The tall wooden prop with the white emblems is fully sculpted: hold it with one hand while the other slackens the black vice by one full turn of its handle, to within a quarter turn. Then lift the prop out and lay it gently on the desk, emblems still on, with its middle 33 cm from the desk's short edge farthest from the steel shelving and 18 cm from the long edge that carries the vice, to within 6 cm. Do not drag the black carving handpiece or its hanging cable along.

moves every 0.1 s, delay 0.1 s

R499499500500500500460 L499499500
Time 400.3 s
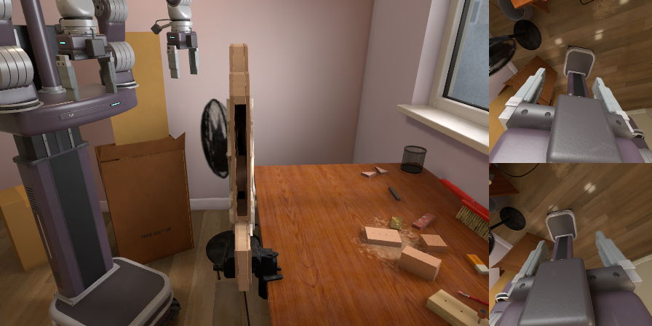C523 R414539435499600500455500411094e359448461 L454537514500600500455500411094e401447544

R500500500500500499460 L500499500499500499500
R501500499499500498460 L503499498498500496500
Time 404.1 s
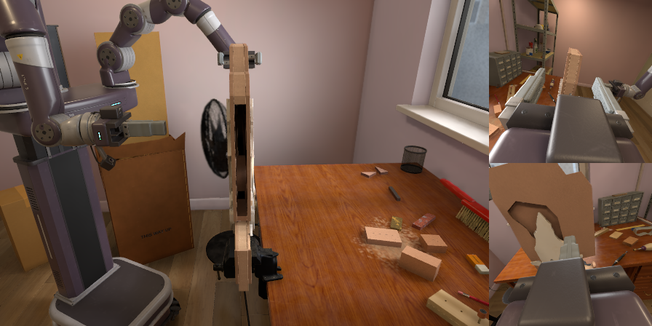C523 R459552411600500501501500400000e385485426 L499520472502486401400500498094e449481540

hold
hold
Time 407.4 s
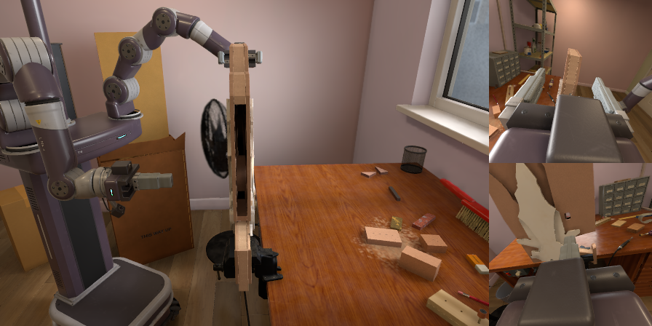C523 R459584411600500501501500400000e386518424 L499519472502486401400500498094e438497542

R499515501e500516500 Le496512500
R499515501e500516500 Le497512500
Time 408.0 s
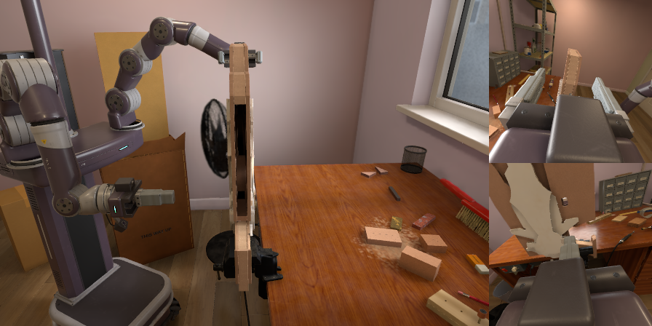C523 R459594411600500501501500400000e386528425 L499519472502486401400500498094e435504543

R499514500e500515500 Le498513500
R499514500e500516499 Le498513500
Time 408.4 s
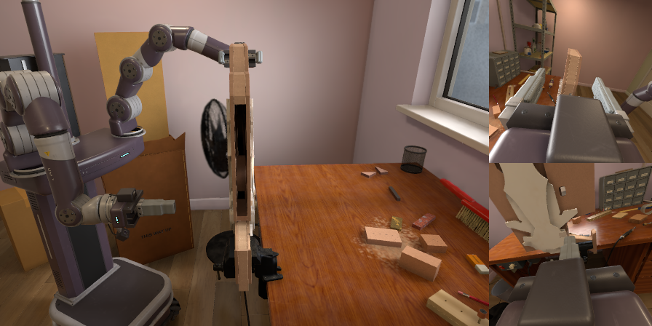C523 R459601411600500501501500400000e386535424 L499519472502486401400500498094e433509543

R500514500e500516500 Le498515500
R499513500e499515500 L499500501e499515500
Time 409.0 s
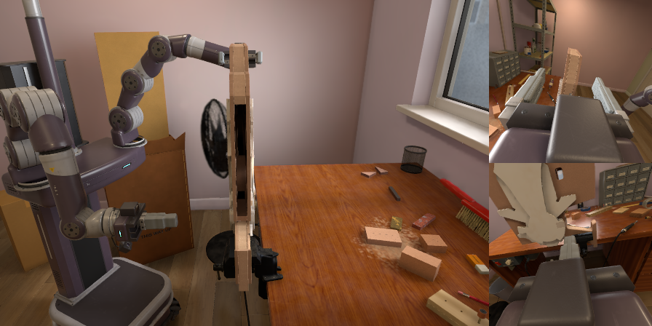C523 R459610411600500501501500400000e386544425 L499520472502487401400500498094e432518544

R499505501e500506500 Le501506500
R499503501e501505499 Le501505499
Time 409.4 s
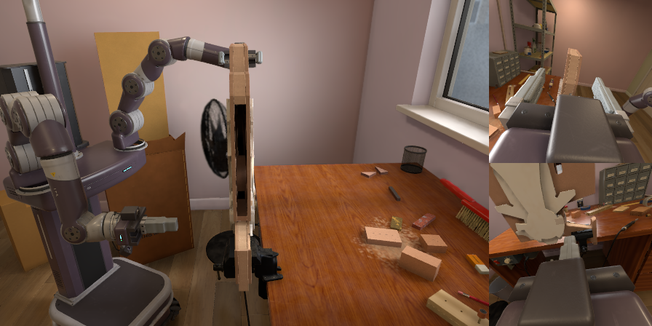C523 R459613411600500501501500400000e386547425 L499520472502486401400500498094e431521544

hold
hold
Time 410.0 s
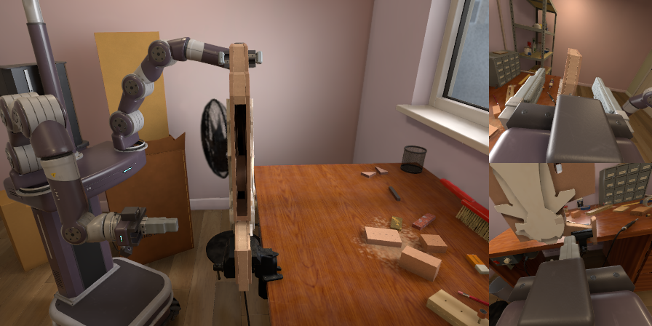C523 R459613411600500501501500400000e386547425 L499520472502486401400500498094e431521544

R505513503 L498500489493500500500
R508520504 L497500483490500499489
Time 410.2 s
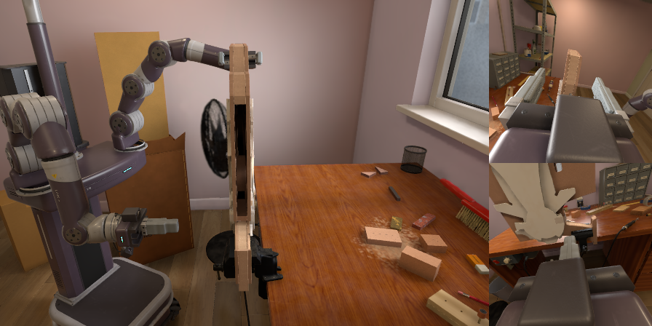C523 R460614411600500501501500400000e386548425 L499520471502484401400500498094e431521543

R511528504 L497501476488500499500
R514534506 L497500471489500500486
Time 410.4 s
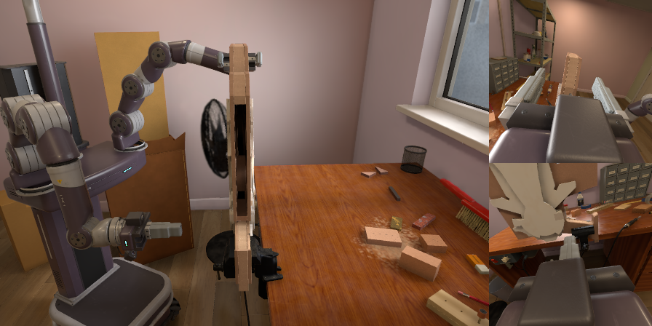C523 R462618412600500501501500400000e389552425 L499520468502477403400500498088e432522541

R516537507 L498499469492500500500
R518537506 L499500471497500500496
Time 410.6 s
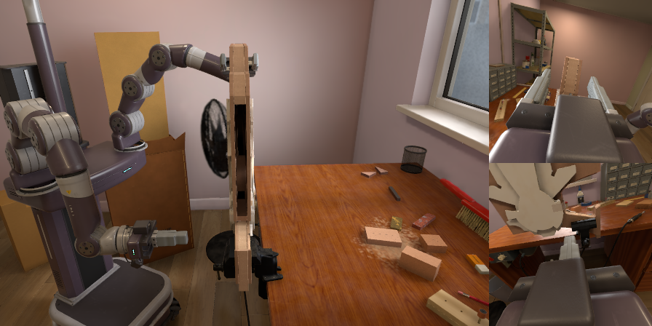C523 R465626413600500501501500400000e393559424 L498520461501469405400500499074e434524537

R522535506499500500500 L499499476499500500500
R526531506 L499499483
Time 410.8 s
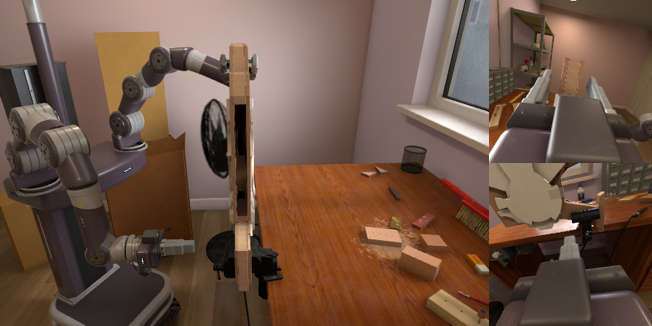C523 R469634415600500501501500400000e397567425 L498520455501466406400500499070e435526534

R528522504500500501500 L499499491
R527513502 L499499498500500500460
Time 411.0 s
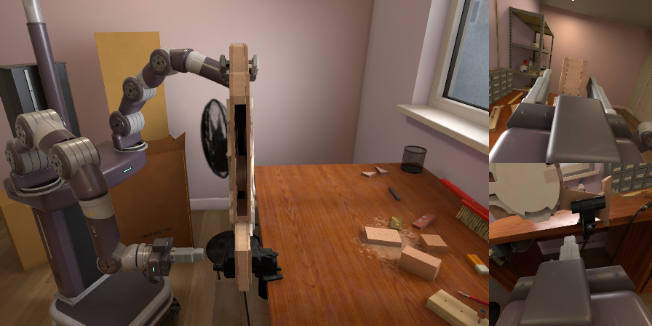C523 R475641416600499502502499400000e400574426 L498520450501466406400500499070e435528532

R522505501 L498498501500500500460
R516501501 L499499501500499500460
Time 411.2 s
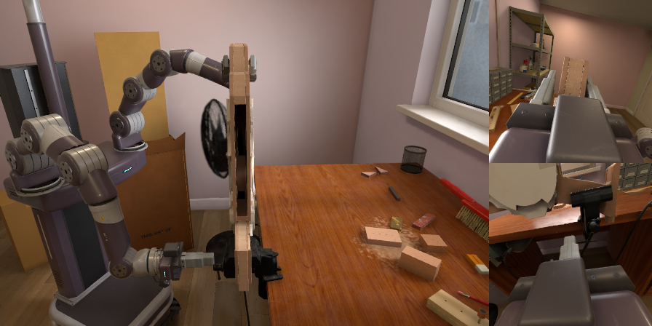C523 R481644416600500502502500400000e403579427 L498520449501466406400500499041e435528531

R510499501
hold
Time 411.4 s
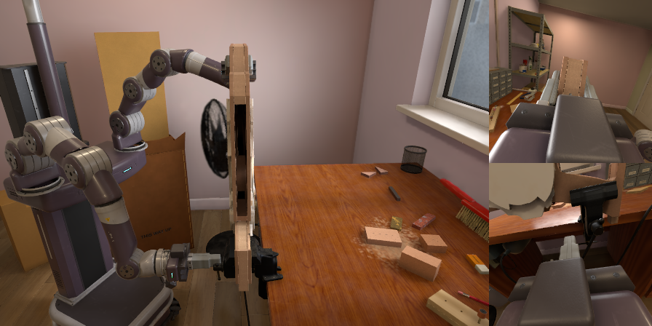C523 R484645416600500502502500400000e404580428 L498520449501466406400500499042e435528531

hold
hold
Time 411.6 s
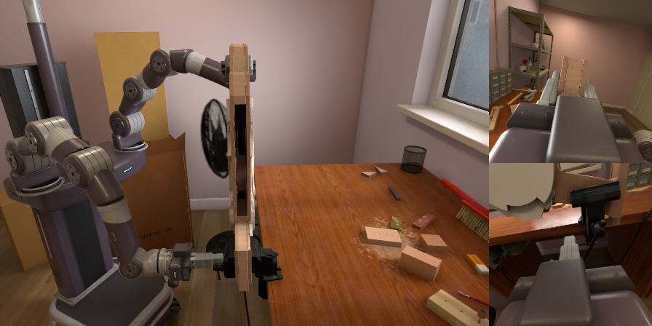C523 R485645416600500502502500400000e405580429 L498520449501466406400500499042e436528531

hold
R499503498
R499507495
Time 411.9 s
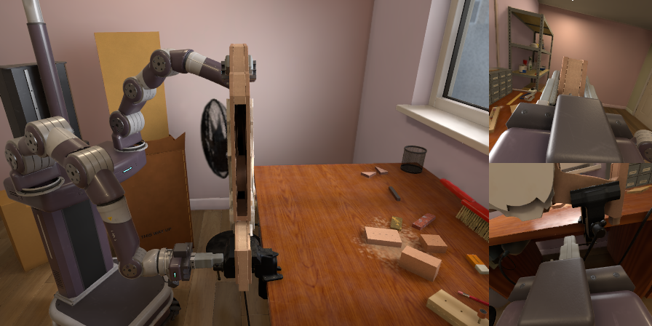C523 R485645416600500502502500400000e405580429 L498520449501465406400500499042e436528531

R499510492
R499510489
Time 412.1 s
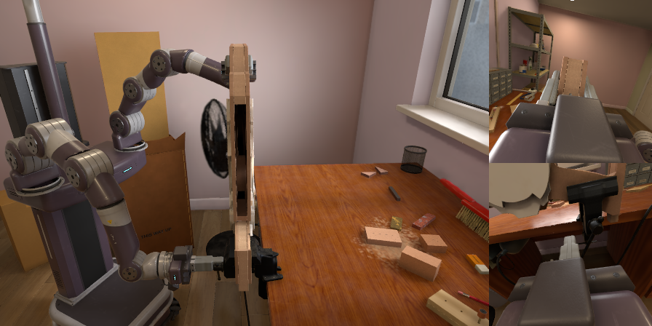C523 R485647415600500502502500400000e405582428 L498520449501465406400500499042e436528531

R499510485
R499508482
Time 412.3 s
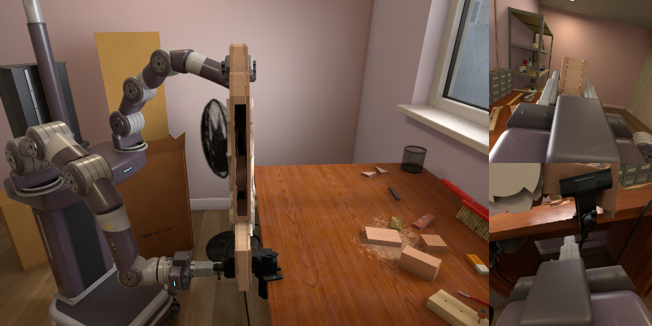C523 R485650412600500502502500400000e404585427 L498520450501465406400500499042e436528531

R499506476
R499501469
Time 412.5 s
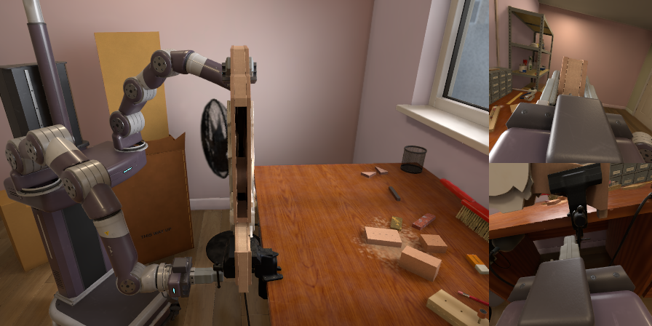C523 R486652408600500502502500400000e403588425 L499521449501465406400500499042e436528531

R498492466
R498483468
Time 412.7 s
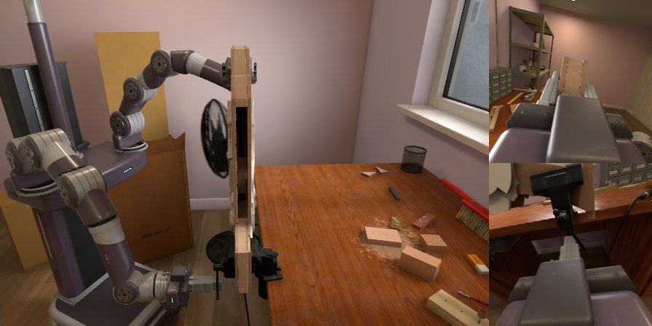C523 R486652401600500502502500400000e402590421 L499521449501465406400500499042e436528531

R499474473 L497494502
R499467481
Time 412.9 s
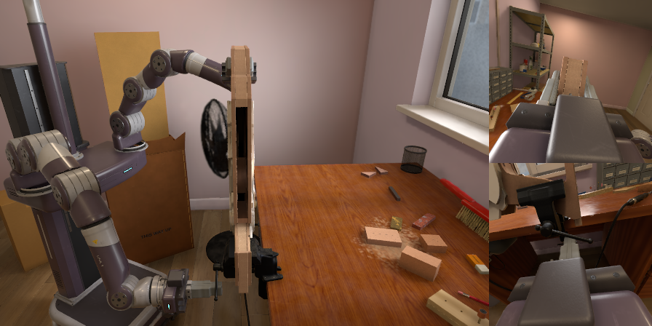C523 R486648394600500502502500400000e400589418 L499521449501466406400500499042e435528531

R498462492
R498461502
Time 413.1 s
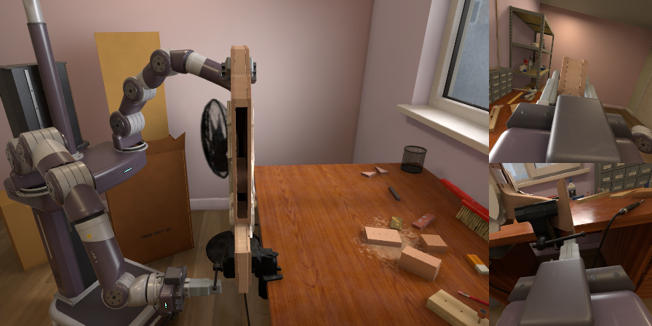C523 R486641391600500502502500400000e398584416 L498521449501466406400500499042e435528531

R499464514
R499468524
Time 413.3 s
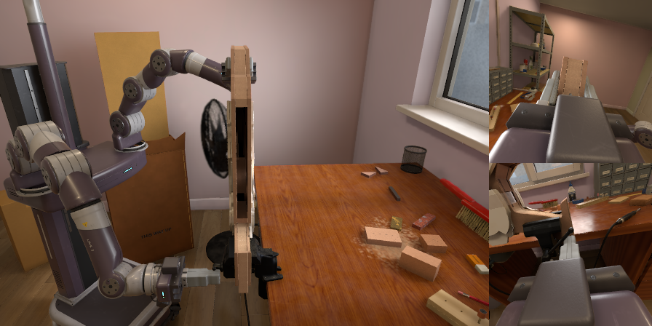C523 R485633391600501502502500400000e398577417 L498521449501466406400500499042e435528531

R499476531
R499485537
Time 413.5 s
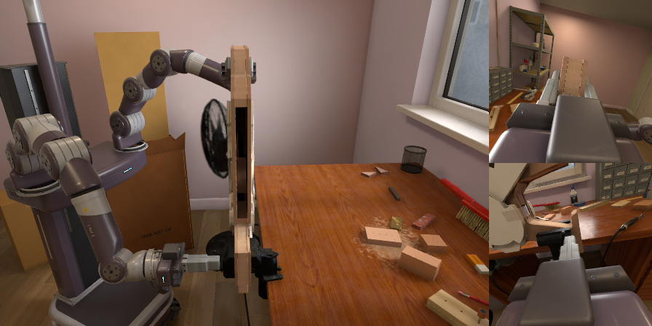C523 R485628396600501501501500400000e398570419 L498521449502466406400500499042e435528531

R498496539
R498506538
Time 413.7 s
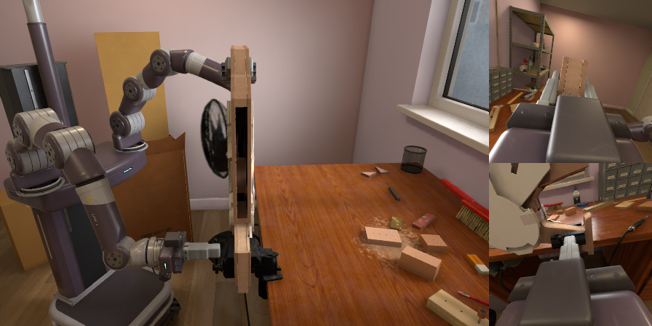C523 R485625404600501501501500400000e399565423 L498521449502466406400500499042e435528531

R499517534
R499525528
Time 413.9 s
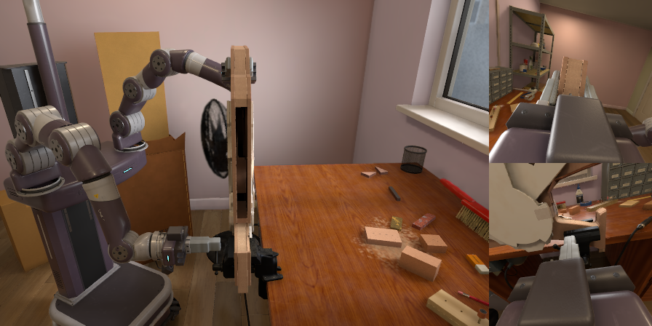C523 R485628411600501501501500400000e400564427 L498521449502466406400499499042e435528531

R498531517
R498534508
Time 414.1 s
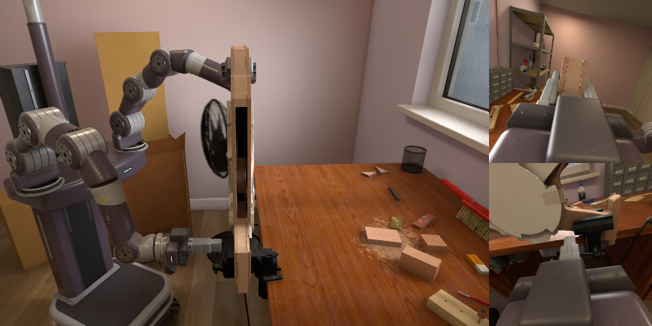C523 R485634416600500501501500400000e403568430 L498521449502465406400499499042e435528531

R498531499
R498525494
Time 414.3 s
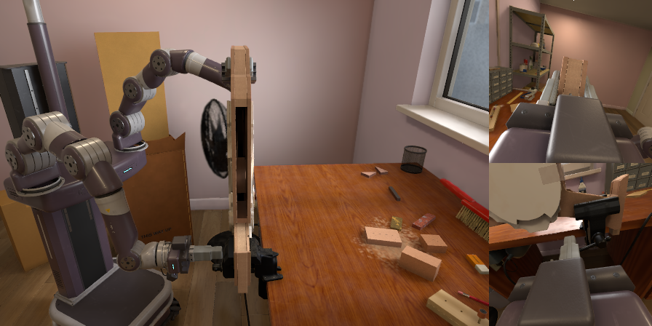C523 R485641417600500502502500400000e404574430 L498521449502465406400499499042e435528531

R499516492
R499510493
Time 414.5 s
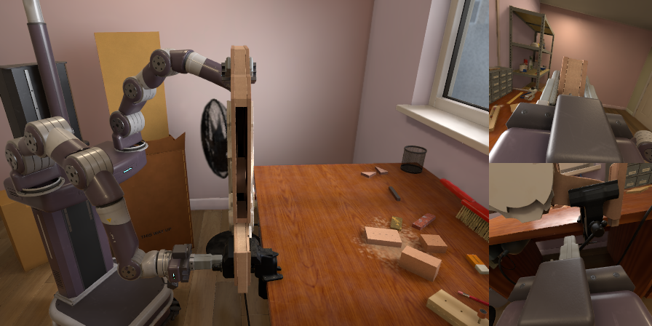C523 R485646415600500502502500400000e404580429 L498521449502465406400499499042e435528531

hold
R498500499
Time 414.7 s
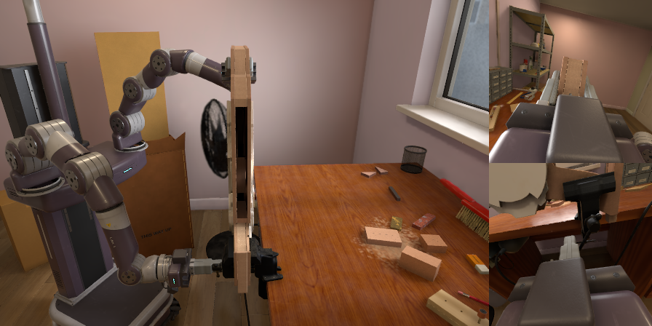C523 R485648414600500502502500400000e404583428 L498521449502465406400499499042e435528531

hold
hold
R494494500
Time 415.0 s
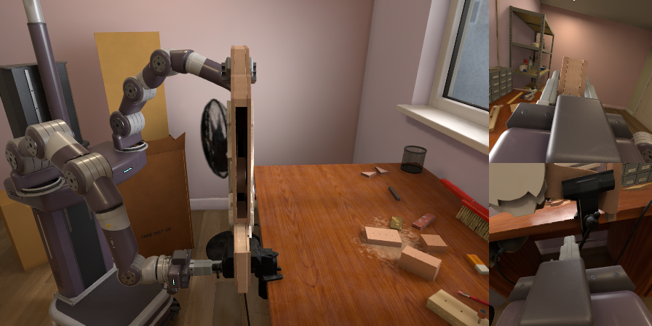C523 R485649414600500502502500400000e404583427 L498521449502465406400499499042e435528531

R490488500
R486478498
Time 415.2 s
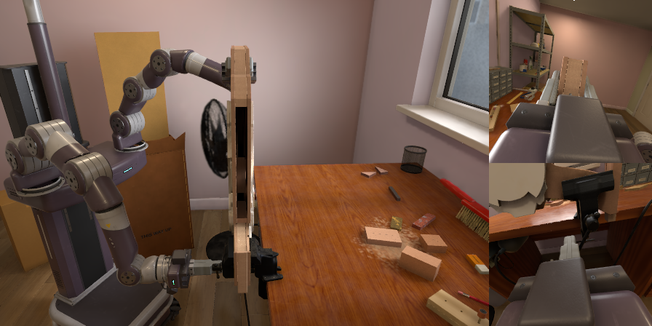C523 R484648414600500502502500400000e404583427 L498521449502465406400499499042e435528531

R485469496
R488458492
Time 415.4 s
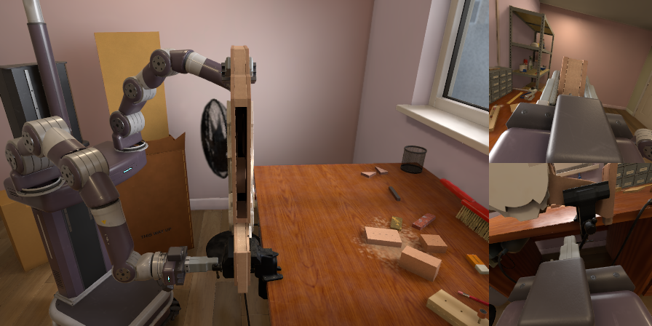C523 R481644413600501501501500400000e402578426 L498521449501465406400499499042e435528531

R493451490
R499448488
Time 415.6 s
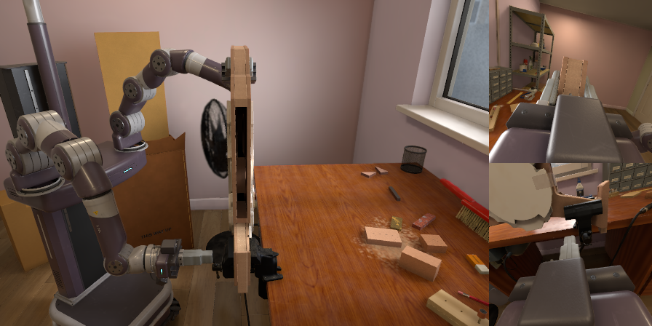C523 R479636411600501501501500400000e400570426 L498521449501465406400499499042e435528531

R506448486
R516452485
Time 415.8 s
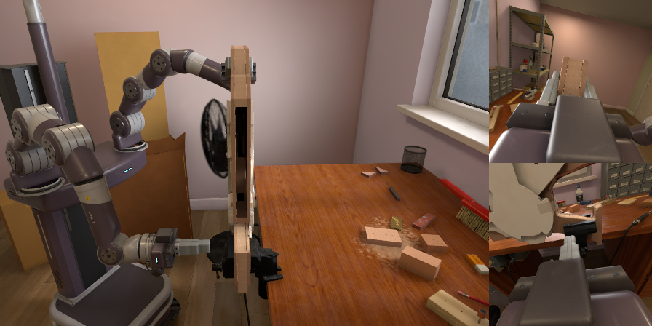C523 R479625409600501501501500400000e397561426 L498521449501465406400499499042e435528531

R525457484
R535468487
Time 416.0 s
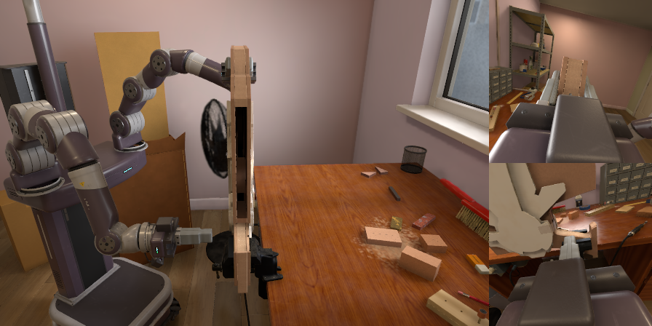C523 R482615405600500502502500400000e395555426 L498521449502465406400499499042e435528531

R542476490
R542487494
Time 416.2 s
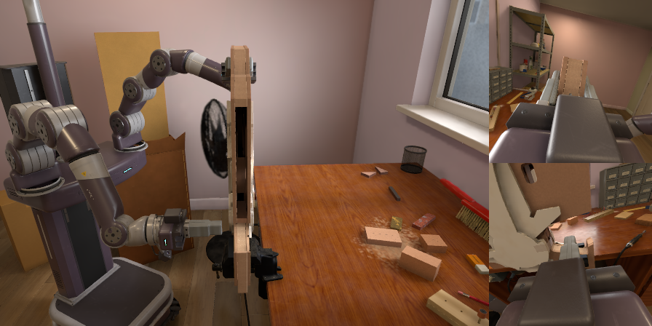C523 R489609402600500502502500400000e396553427 L498521449502465406400499499042e435528531

R536493498
R526497501
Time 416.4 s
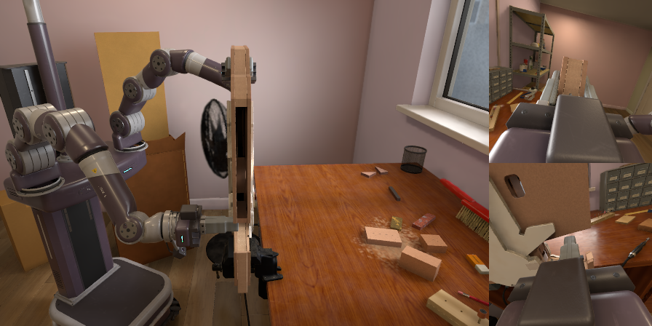C523 R499606400600500502502500400000e400556427 L498521449502465406400499499042e435528531

R516498501
R508499502
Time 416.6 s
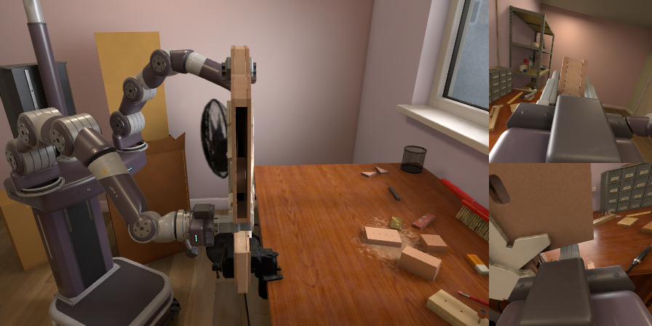C523 R505606399600501502502500400000e403559428 L498521449502465406400499499042e435528531

hold
hold
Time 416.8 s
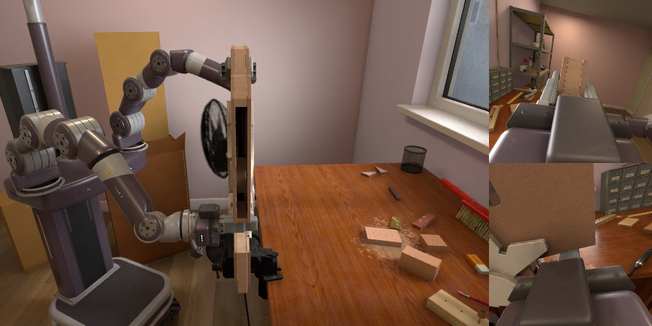C523 R508606400600501502502500400000e404560428 L498521449502465406400499499042e435528531

hold
R498498501
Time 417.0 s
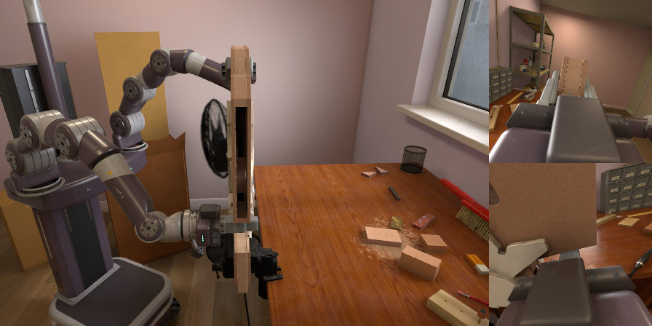C523 R508606400600501502502500400000e404561428 L498521449502465406400499499042e435528531

hold
R497497502
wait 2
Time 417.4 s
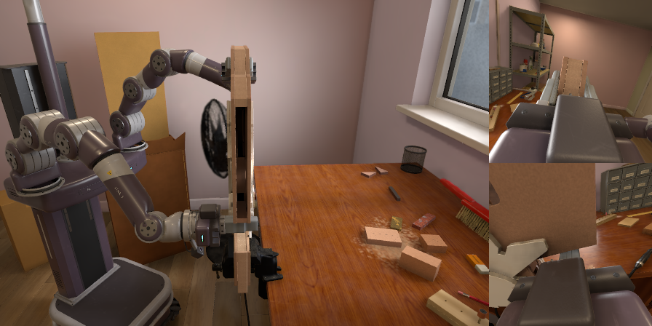C523 R507606400600501502502500400000e404560428 L498521449502465406400499499042e435528531

hold
R499492501
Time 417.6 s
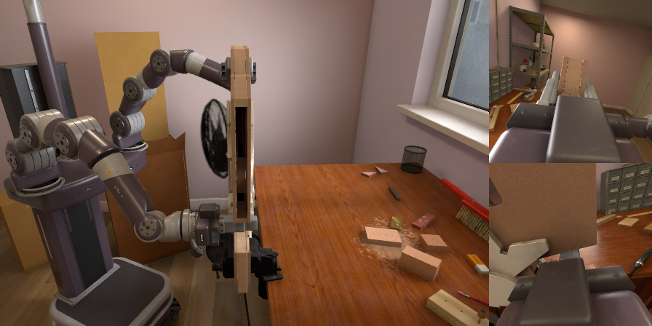C523 R507606400600500502502500400000e404560428 L498521449502465406400499499042e435528531

R498485501 L498493502
R498481502 L498489502
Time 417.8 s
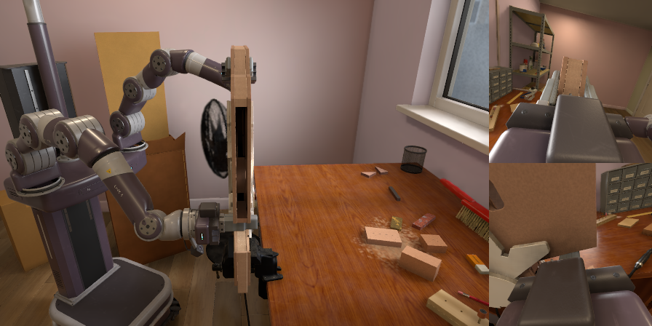C523 R507605400600501502502500400000e403560428 L498521449502466406400499499042e435528531

R498475501 L497485502
R498471502 L497481501
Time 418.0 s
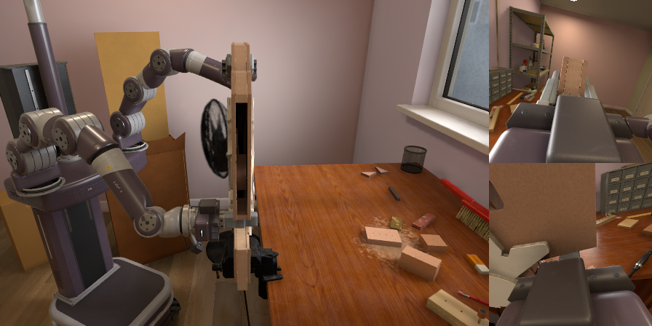C523 R507602400600501502502500400000e403558429 L499519450501465406400499499042e435527532

R498468502 L498477501
R499462502 L499471501
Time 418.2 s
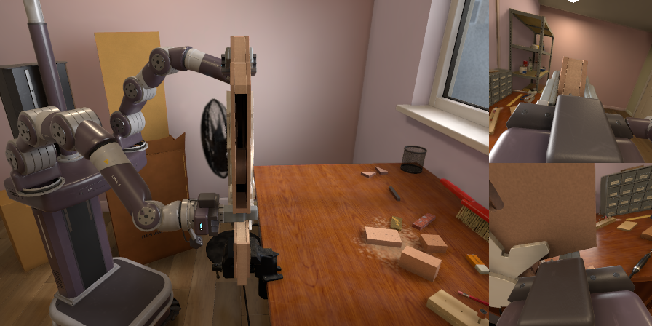C523 R507598400600501502502500400000e402555429 L498514450501465406400499499042e434526532

R500457504 L499466502
R502451507 L500459504
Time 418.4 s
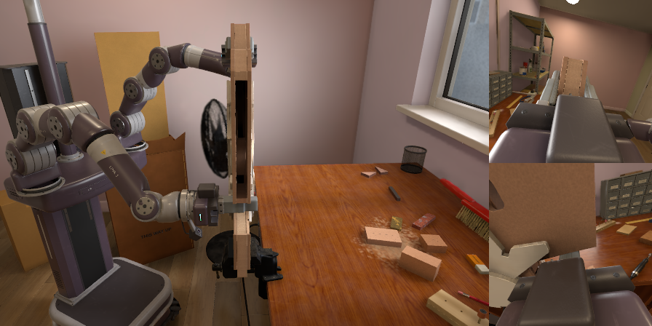C523 R508591400600500502502500400000e401551430 L499508450501465406400499499042e434526532

R505448511 L503456508
R512450518 L507459515500497499500
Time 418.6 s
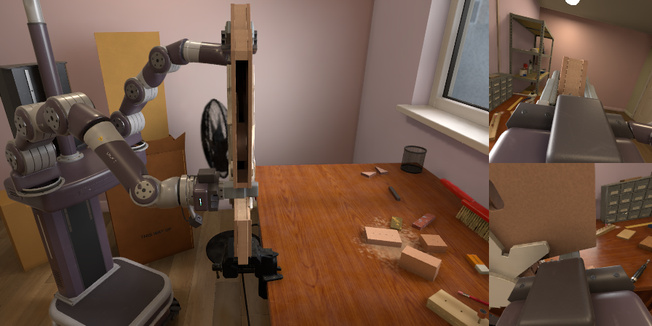C523 R508582401600500502502500400000e399547432 L499499451501466406400499499042e434525533

R518458526500499500500 L509467522500494499500
R524470533500498500500 L511478529500491499500
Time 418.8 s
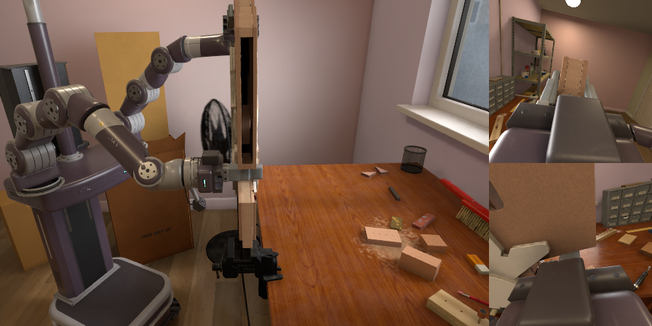C523 R512574405600500502502500400000e399543434 L501491455504466406400499496042e436526533

R527482538500497500500 L512491532499490499500
R528497539500497500500 L513505532500490500500
